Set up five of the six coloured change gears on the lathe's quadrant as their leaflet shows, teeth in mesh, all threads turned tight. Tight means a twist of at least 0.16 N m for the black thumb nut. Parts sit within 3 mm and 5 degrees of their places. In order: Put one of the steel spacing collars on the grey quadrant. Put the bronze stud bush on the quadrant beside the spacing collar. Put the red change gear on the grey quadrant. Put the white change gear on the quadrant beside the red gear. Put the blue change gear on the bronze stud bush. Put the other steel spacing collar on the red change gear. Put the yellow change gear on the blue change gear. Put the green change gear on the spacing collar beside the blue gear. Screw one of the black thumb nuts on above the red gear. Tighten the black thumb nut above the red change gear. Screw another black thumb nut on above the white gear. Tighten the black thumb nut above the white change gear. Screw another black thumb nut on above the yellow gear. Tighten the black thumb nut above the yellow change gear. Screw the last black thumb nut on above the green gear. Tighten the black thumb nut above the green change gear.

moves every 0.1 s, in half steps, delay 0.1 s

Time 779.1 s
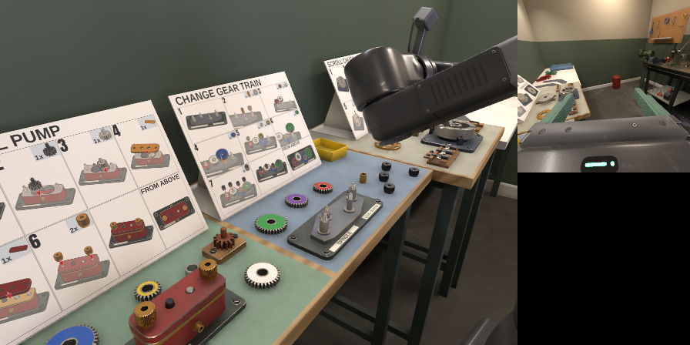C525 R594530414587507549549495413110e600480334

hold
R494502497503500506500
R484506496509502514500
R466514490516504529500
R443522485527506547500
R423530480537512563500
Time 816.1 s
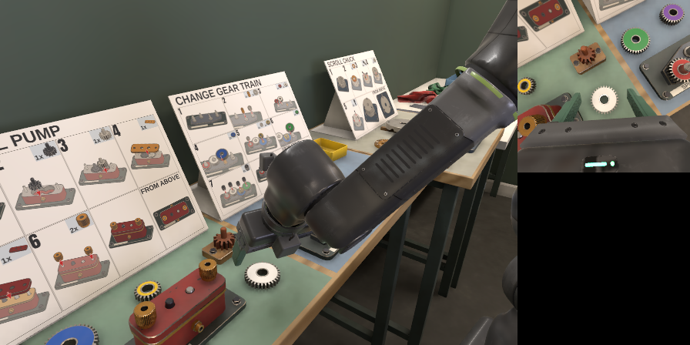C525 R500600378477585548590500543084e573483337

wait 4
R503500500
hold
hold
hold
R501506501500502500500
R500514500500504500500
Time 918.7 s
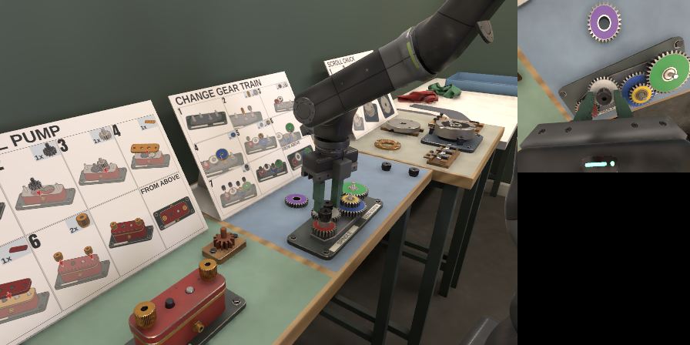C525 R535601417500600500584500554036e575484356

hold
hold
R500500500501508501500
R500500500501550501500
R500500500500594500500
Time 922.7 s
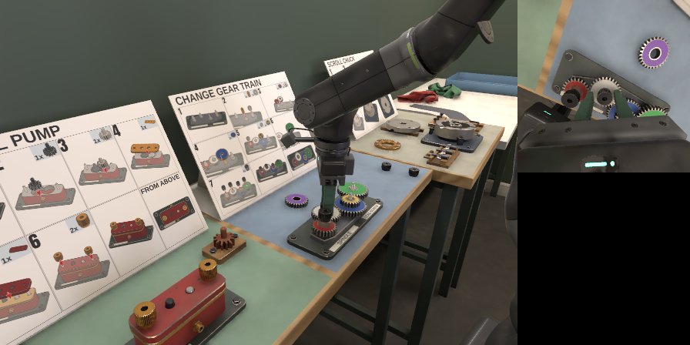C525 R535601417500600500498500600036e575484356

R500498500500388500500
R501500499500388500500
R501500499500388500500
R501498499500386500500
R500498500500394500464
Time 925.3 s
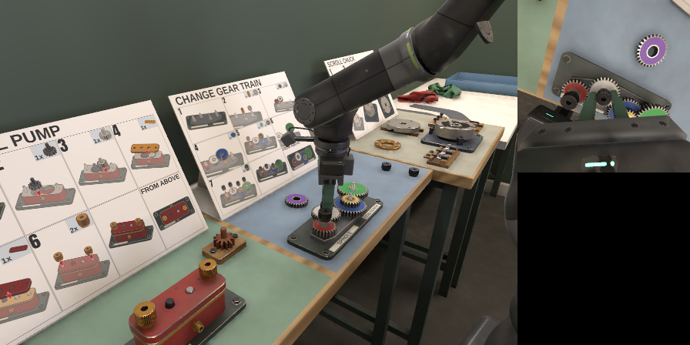C525 R535601417500600500517500599026e575484357

hold
hold
R500500497500502500518
hold
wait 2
R501498499
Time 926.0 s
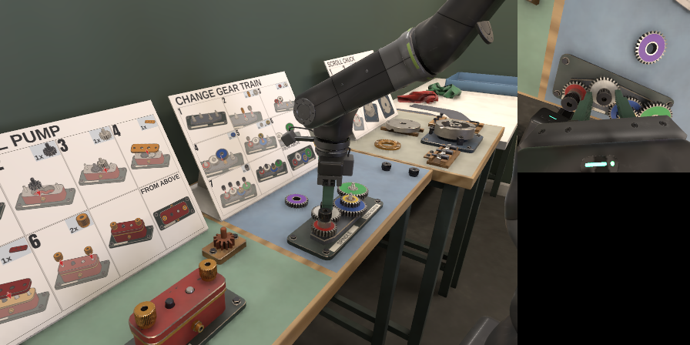C525 R535601417500600500519500598043e575484357

hold
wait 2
R501492499
R503486500500498500500
R510476510500490500500
R519470523500478500500
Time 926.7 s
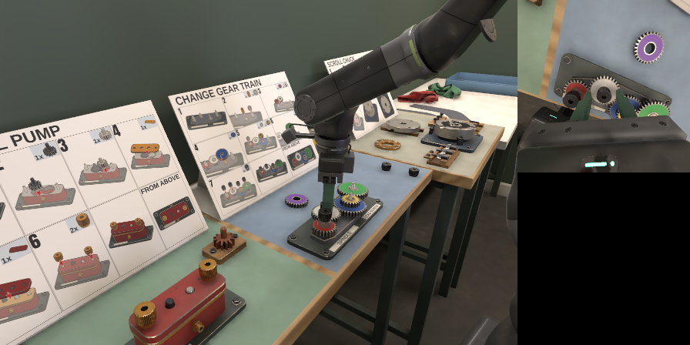C525 R536599417500600500518500598043e576484356

R537468546500456500500
R553472566500436500504
R568480583500422500500
R575486593500412500500
R578490595500408500500
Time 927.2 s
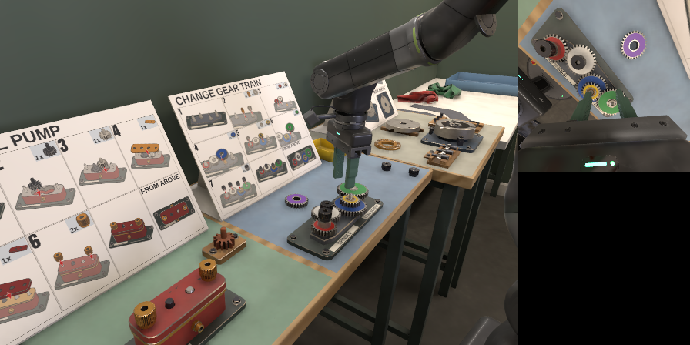C525 R549592434500600500464500593043e580484360

R578494595501406499500
R576496597501406499500
R575498595501408499500
R575504595501408499500
R576510594501406499500
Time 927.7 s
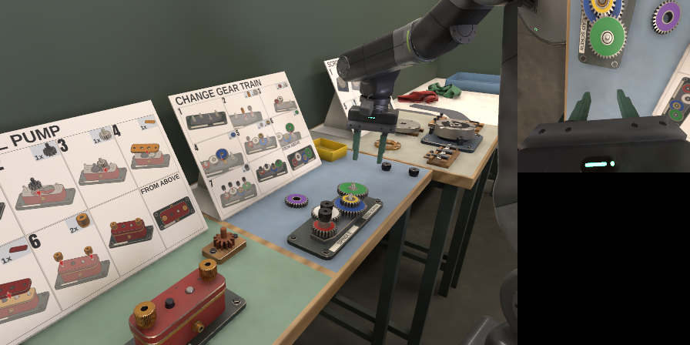C525 R570591461500600500405500532047e582490377

R575518593501406499500
R572524590500410500500
R566526582501418501500
R556524569503428500500
R538514547501448499500
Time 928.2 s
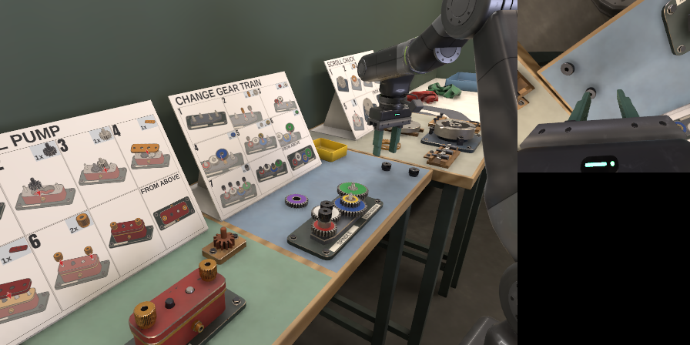C525 R589597486499600499412499452047e587501399

R522508526501468499500
R512502511
hold
hold
hold
hold
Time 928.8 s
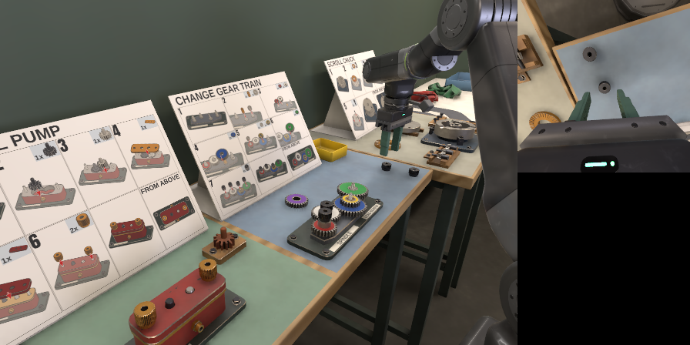C525 R594599492500600500424500435047e589506405

hold
R497498494
R497498494500498500500
hold
hold
R499506499
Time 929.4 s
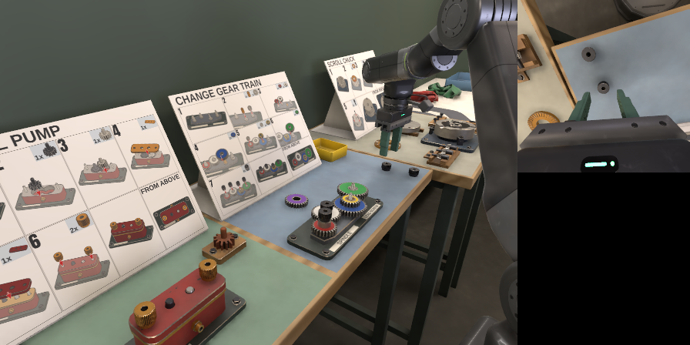C525 R593599491500600500424500435047e589506405

R497516500
R499528501
R499536501
R499538499
R499532499
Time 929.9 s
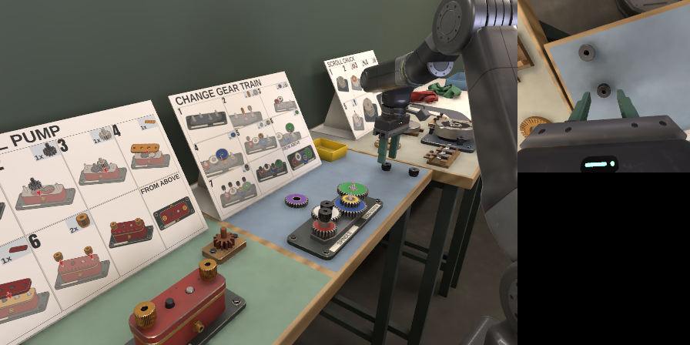C525 R593606492500600500424500435047e588508407

R500522497
R500512497500500500460
R500504497500500500460
R499500499501500501460
hold
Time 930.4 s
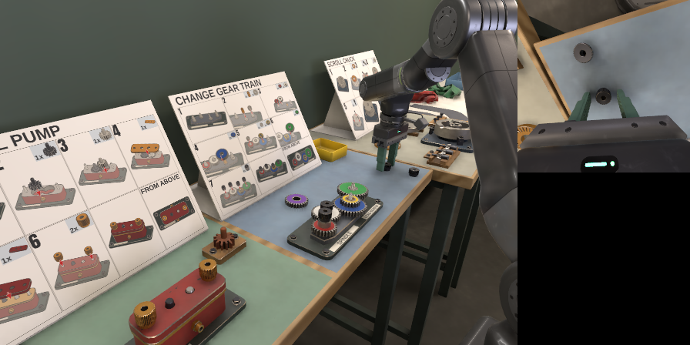C525 R593611492500600500424500435037e588510409

R500496497501500499474
hold
hold
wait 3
R500492497
R498484493500494500500
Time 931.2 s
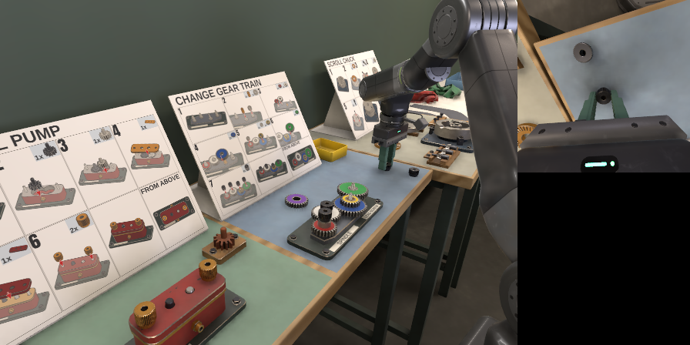C525 R593611492500600500424500435026e588510409

R491470483500480500500
R484456471500462500500
R475446454500442500500
R467442442500426500500
R463442435500416500500
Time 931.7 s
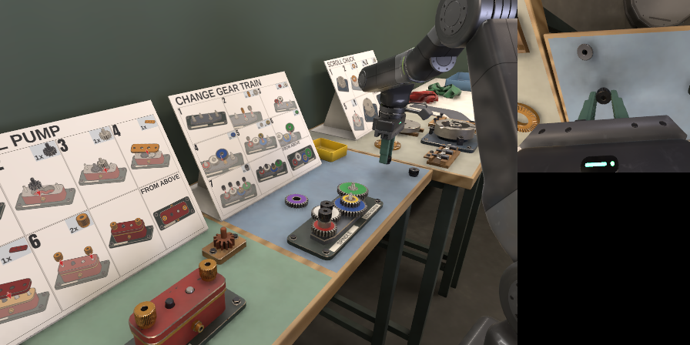C525 R589602486500600500445500416026e587503402

R461444433500412500500
R458454430500410500500
R455466425499410499500
R454480421499410499500
R452490419499412501500
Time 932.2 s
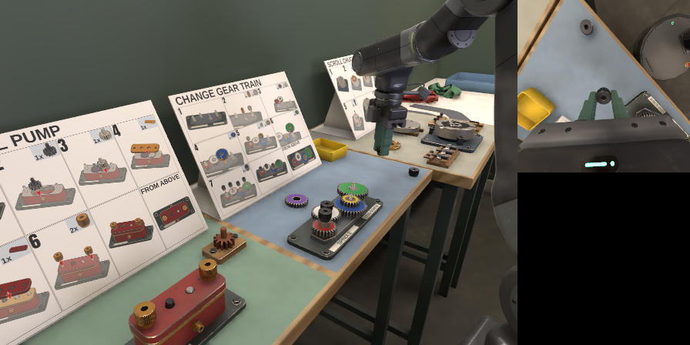C525 R578589468500600500525500403026e585492383

R451496418499412501500
R452498417500410500500
R452500417500410500500
R452504417500410500500
R451508418500412500500
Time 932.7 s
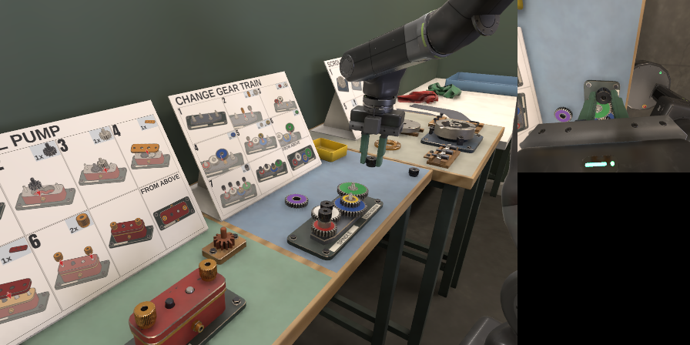C525 R565588445500600500589500455026e584485366

R452510419499414501500
R457510426499420501500
R463508437500430500500
R475506457500452500500
R486504474499472501500
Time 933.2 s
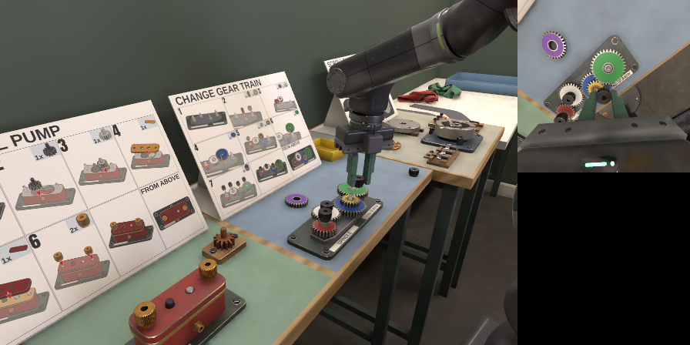C525 R553591425500600501595499531026e584482354

R495502487499486501500
hold
hold
R500498500
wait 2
R500500500
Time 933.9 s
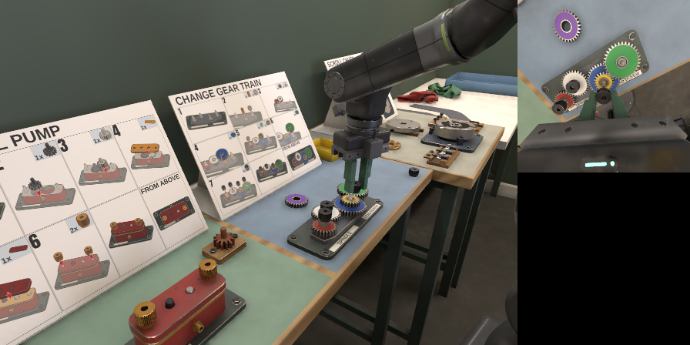C525 R551592422500600500590500543026e585482352

R501500501
hold
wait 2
R500500500
R499500501
R497500506
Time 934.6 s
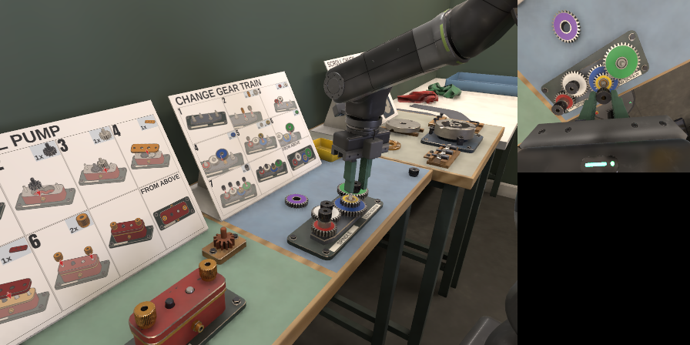C525 R551592422500600500590500543026e585482352

R496502510
R496506510
R499508507
R499510504
R500512500
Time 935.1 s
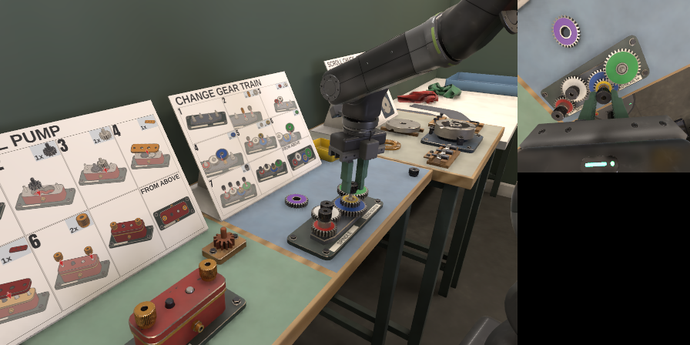C525 R550594424500600500590500543026e583483355

R501514499
R501512499
R500508500
R500504500500510500500
R500500500500550500500
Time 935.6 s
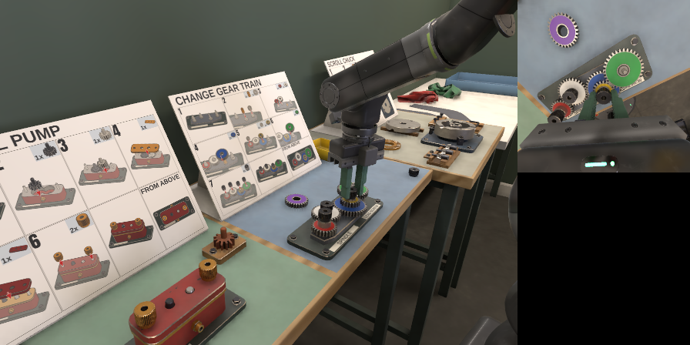C525 R550597424500600500591500542026e582483357

R500500500500594500500
R499500501500616500500
R499500501500620500500
R501500501500620500500
R501500501500620500500
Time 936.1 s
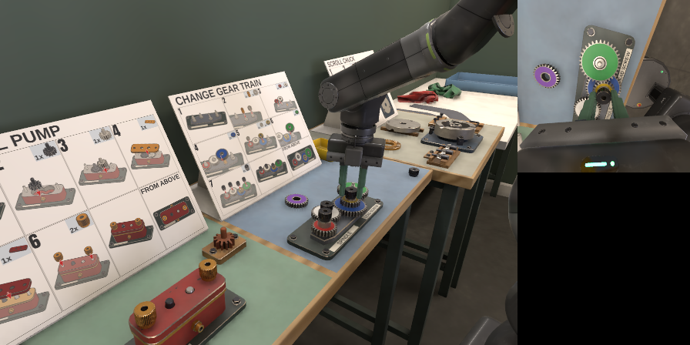C525 R550597424500600500589500454025e581483357

R501500501500620500500
R503500500500620500500
R504500501500620500500
R504500501500620500500
R506500500500620500500
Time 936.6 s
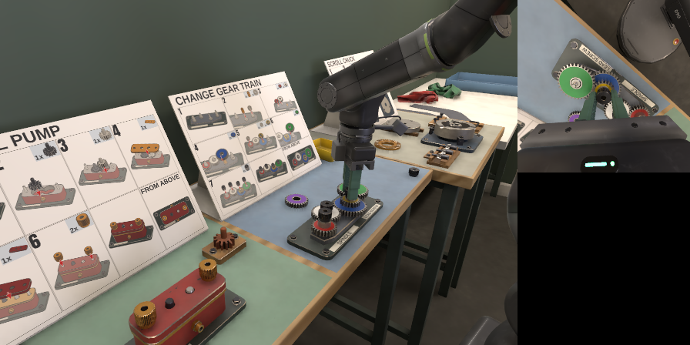C525 R549597425500600500496500400025e581483357

R504500498500620500500
R506500497500620500500
R506500497500620500500
R506500497500620500500
R504500496500620500500
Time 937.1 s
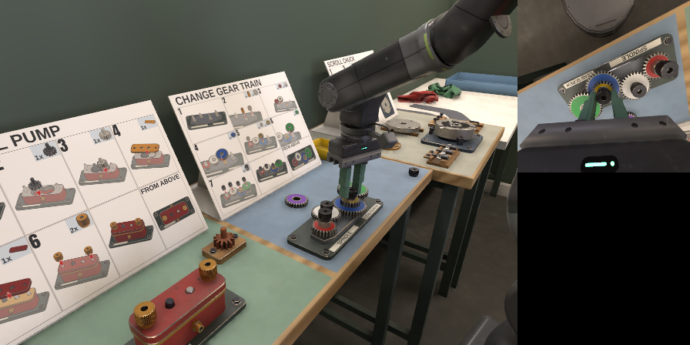C525 R550597425500600500408500460025e581483357

R504500496500620500500
R503500494500620500500
R503500494499620501500
R503500494499620501500
R500500494500620500500
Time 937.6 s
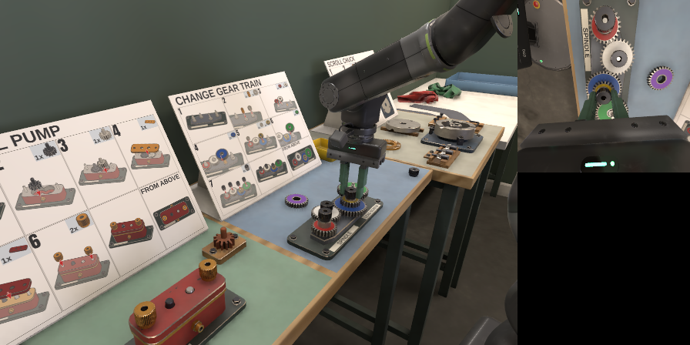C525 R550597425500600500424500565025e581483357

R500498494500620500500
R500498494499620501500
R498498496500620503500
R498498496501620501500
R498498496500612500500
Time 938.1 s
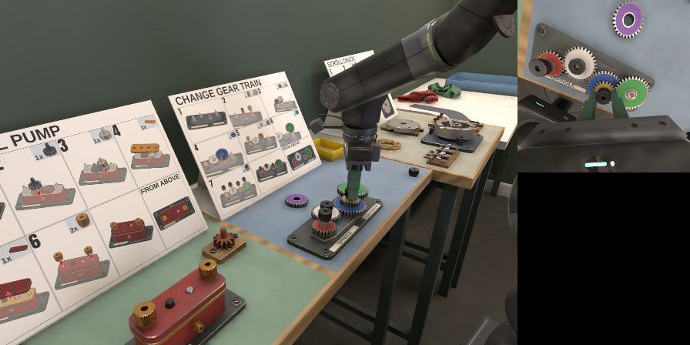C525 R550597425500600500526500596025e581483357

R499498499500570500500
R499498499500526500500
hold
hold
R499498499500498500511
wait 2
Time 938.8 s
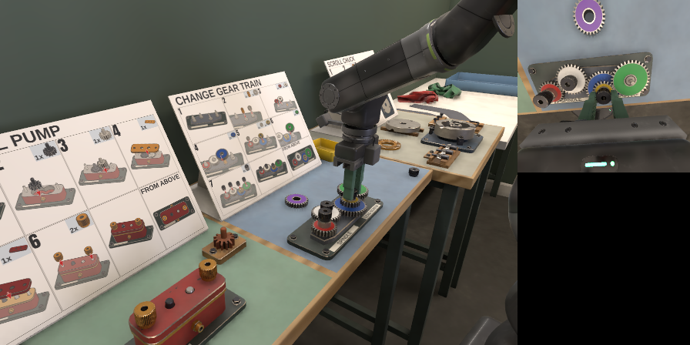C525 R550597424500600500564500577025e581483357

hold
hold
hold
R501500499500492500500
R501500499500450500500
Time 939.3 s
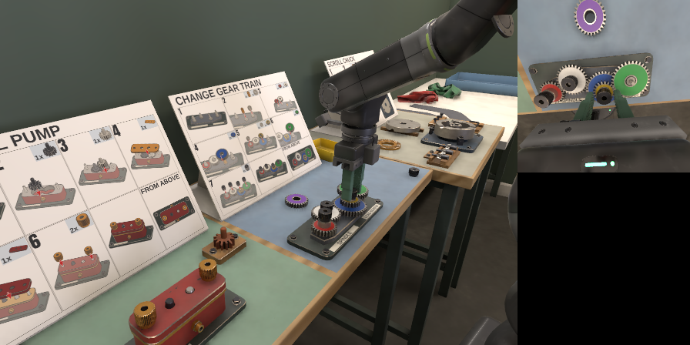C525 R550597424500600500563500577036e581483357

R501500499500406500500
R500498500500386500500
R500498500500382500500
R501500499500380500500
R501500499500382500500
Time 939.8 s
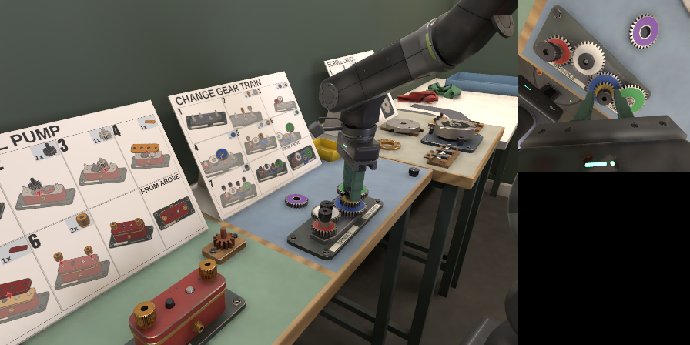C525 R550597425500600500477500597036e581483357

R500498500500382500500
R500498500500382500500
R501500499500382500500
R501500499500382500500
R500498500500380500500
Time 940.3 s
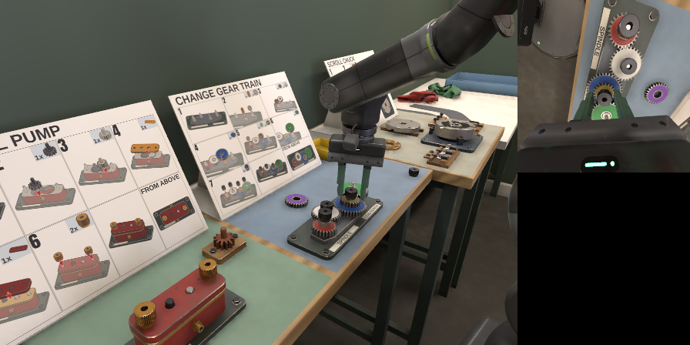C525 R550597425500600500402500522036e581483357

R500498500500380500500
R501500499500382500500
R501500499500382500500
R500500500500382500500
R499498499501382499500
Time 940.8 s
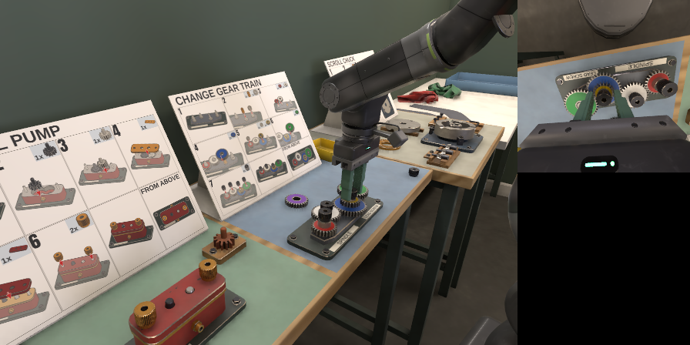C525 R550597425500600500439500421036e581483357

R500498497501382499500
R501500499500382500500
R501500499500382500500
R500498500500380500500
R500498500500380500500
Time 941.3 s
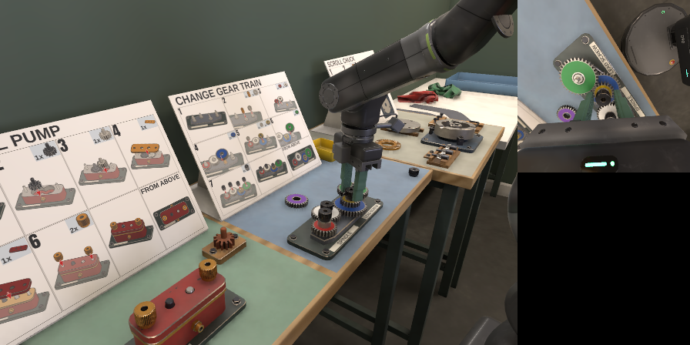C525 R550597425500600500544500410036e581483357

R501500499500382500500
R501500499500382500500
R501498499500382500500
R500498500500382500500
R500500500501390501464
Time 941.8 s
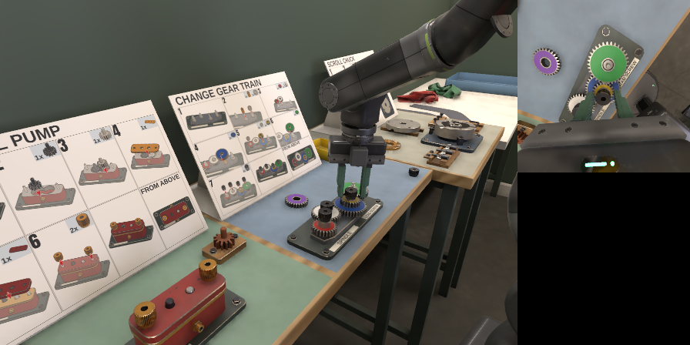C525 R550597425500600500600500501036e581483357

R501500499501432501500
R501498499500476500500
hold
hold
R501500499
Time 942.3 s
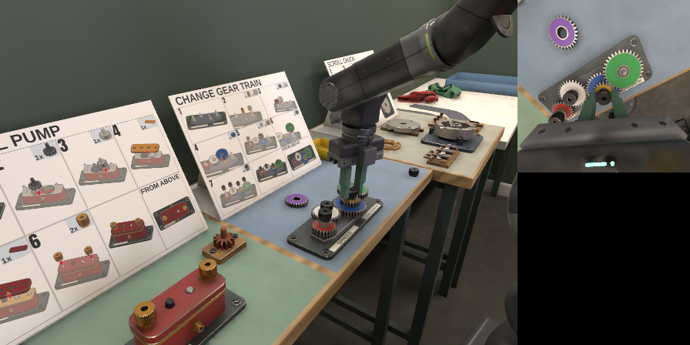C525 R550597425500600500591500542026e581483357

R501500499500508500500
R501500499500550500500
R501500499500594500500
R501500499500614500500
R501500499500618500500
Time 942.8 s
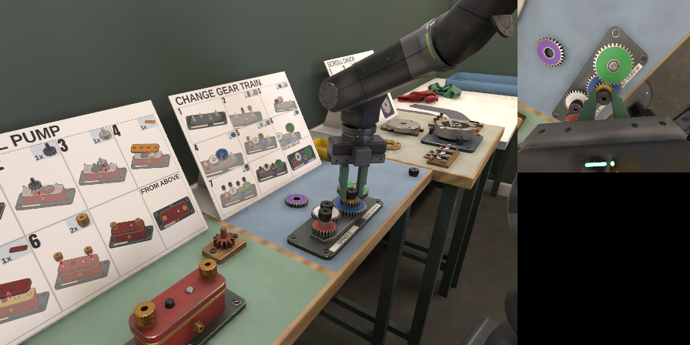C525 R550597425500600500600500495026e581483357

R501500499500620500500
R501500499500620500500
R501500499500618500500
R501500499500618500500
R501500499500620500500
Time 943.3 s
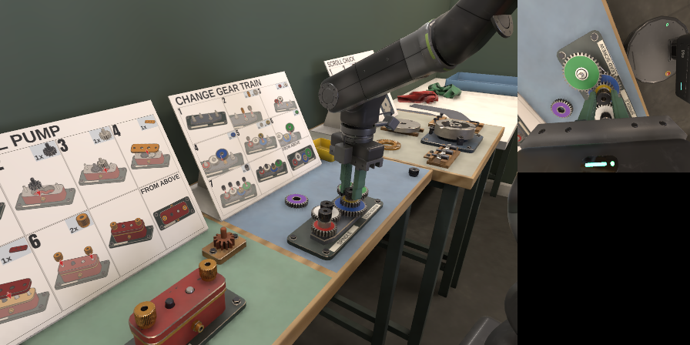C525 R550597425500600500539500408026e581483357

R501500499500620500500
R501500499500618500500
R501500499500618500500
R501500499500620500500
R503500497500620500500
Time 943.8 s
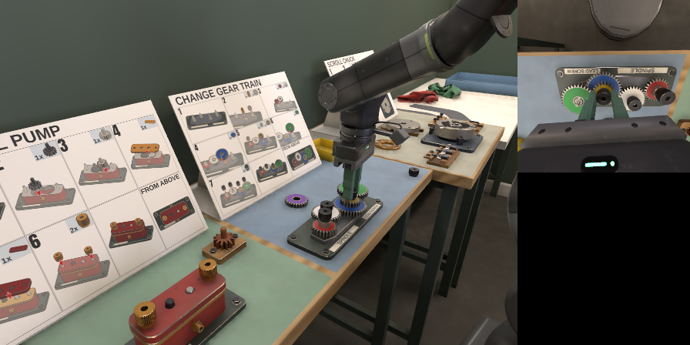C525 R550597425500600500434500425026e581483357

R503500497500618500500
R501500499500618500500
R501500499500618500500
R501500499501620501500
R501500499501620501500
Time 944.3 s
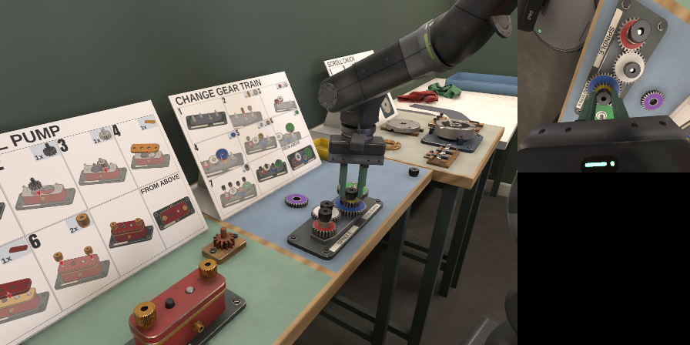C525 R550597425500600500404500528026e581483357

R500500497500618500500
R500500497500618500500
R500500497500618500500
R501500499500620500500
R501500499501620501500
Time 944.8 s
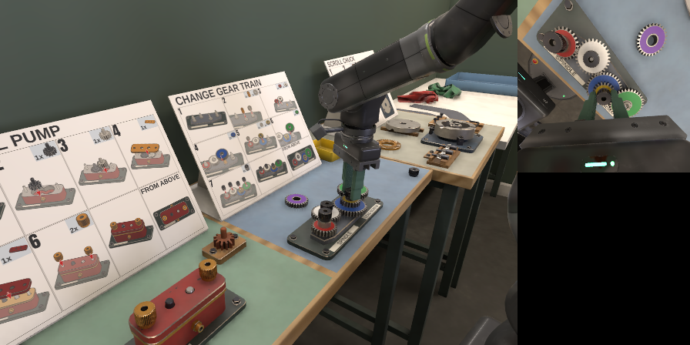C525 R550597425500600500483500599026e581483357

R501500499500618500500
R501500499500610500500
R501500499500570500500
hold
R501500499500504500500
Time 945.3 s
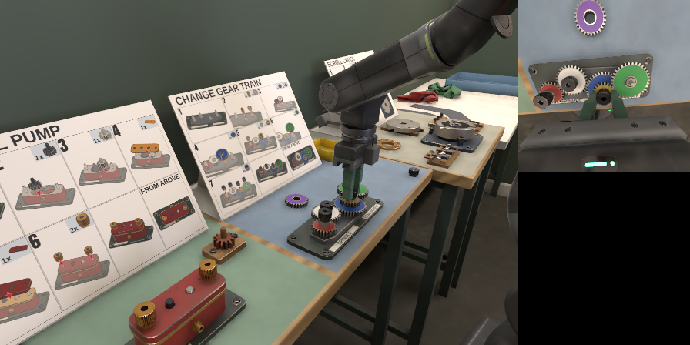C525 R550597425500600500565500576026e581483357

hold
hold
R501500499500500500510
hold
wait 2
R500500500500492500500
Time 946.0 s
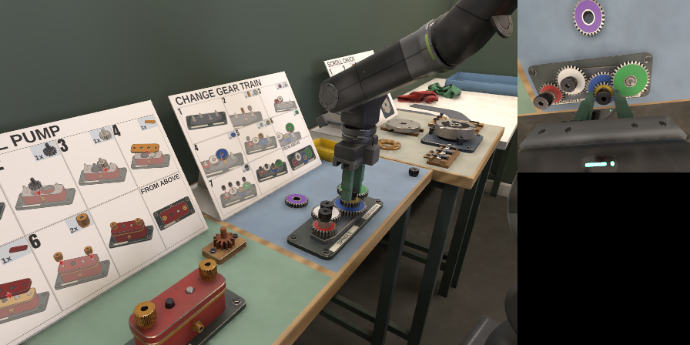C525 R550597425500600500565500576036e581483357

R500500500500450500500
R500498500500404500500
R500498497501384501500
R500498497501382501500
R501500499500382500500
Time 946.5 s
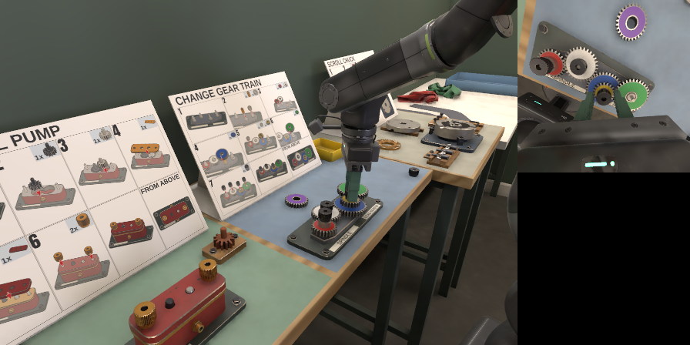C525 R550597425500600500500500600036e581483357

R500500500500382500500
R500500500500382500500
R501498499500382500500
R501498499500380500500
R500498500500380500500
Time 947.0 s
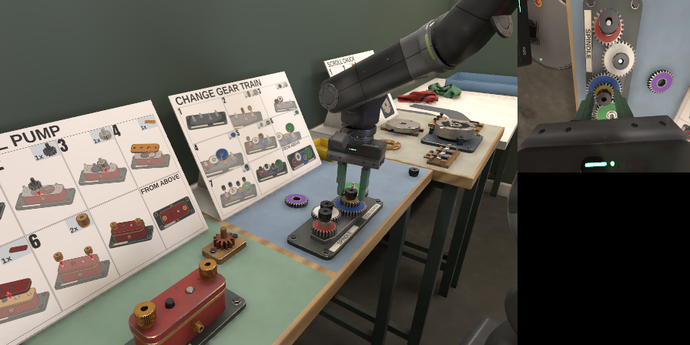C525 R550597425500600500410500543036e581483357

R500500500501382499500
R501500499501382499500
R500500497500382500500
R501498499500382500500
R501498499500380500500
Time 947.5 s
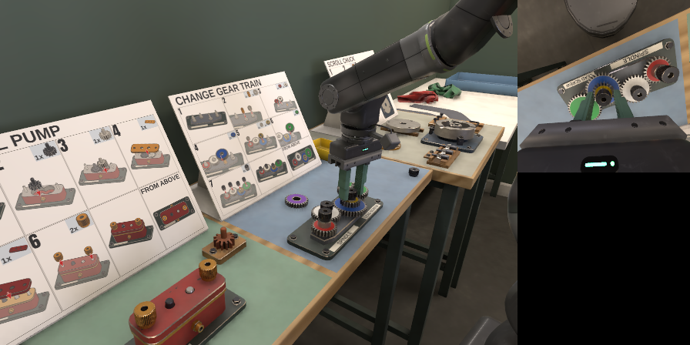C525 R550597425500600500422500438036e581483357

R501500499500380500500
R500500500500382500500
R500500500500382500500
R501498499500382500500
R501498499500382500500
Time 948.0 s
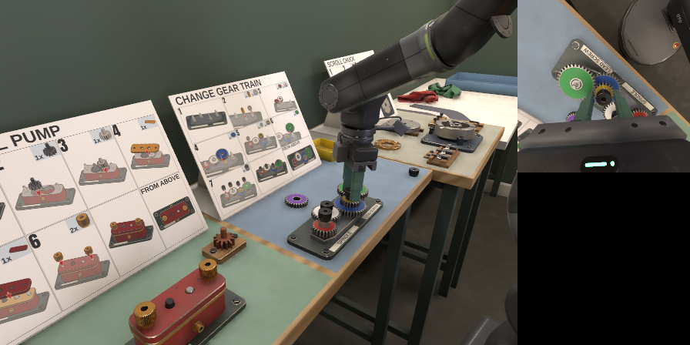C525 R550597425500600500523500403036e581483357

R501498499500380500500
R501500499500380500500
R500500497501382501500
R499500499501382501500
R500498500501382499500
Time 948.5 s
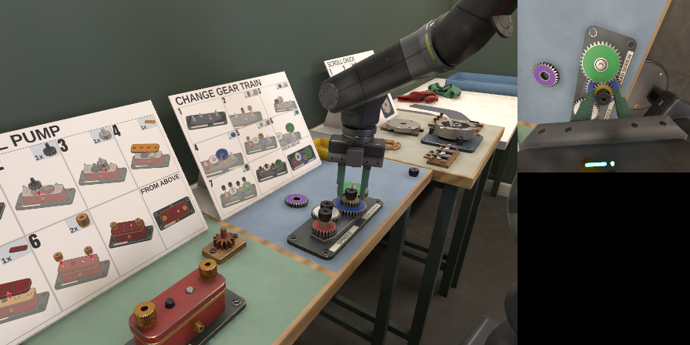C525 R550597425500600500598500479036e581483357

R500498500501390499464
R501500499500430500500
hold
hold
R501498499500500500500
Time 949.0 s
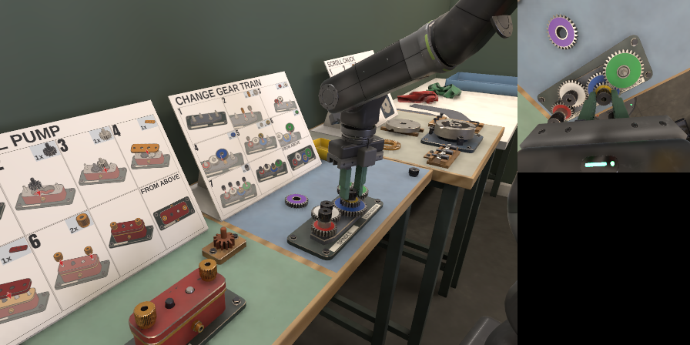C525 R550597425500600500591500542026e581483357

hold
R501498499500508500500
R501498499500550500500
R501498499500596500500
R501498499500616500500
R501498499500618500500
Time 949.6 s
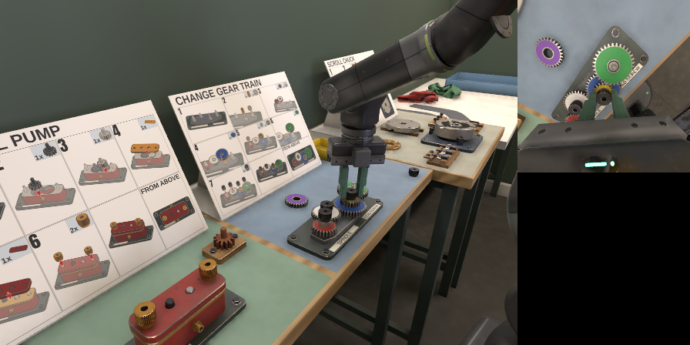C525 R550597425500600500600500495026e581483357

R501498499500618500500
R501498499500618500500
R501498499500618500500
R501498499500620500500
R501498499500620500500
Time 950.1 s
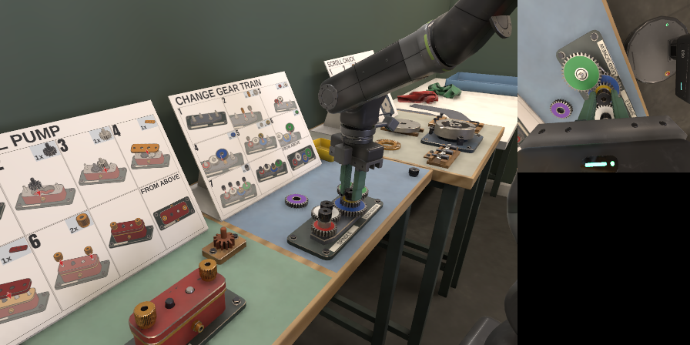C525 R550598425500600500539500408026e581483357

R501498499500618500500
R501498499500618500500
R501498499500620500500
R501498499500620500500
R503498497500618500500
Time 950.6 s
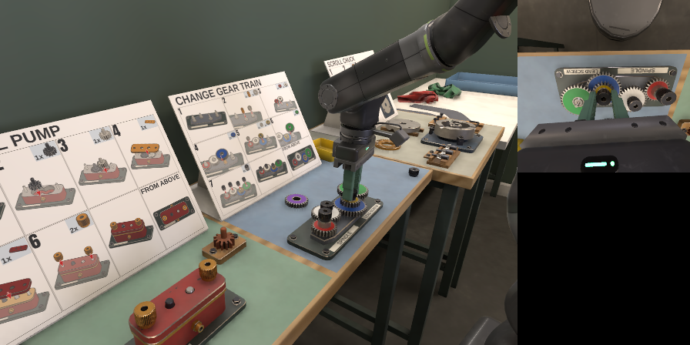C525 R550598425500600500433500425026e581483358

R503498497500618500500
R503498497500618500500
R501498499500620500500
R501498499500620500500
R501498499500618500500
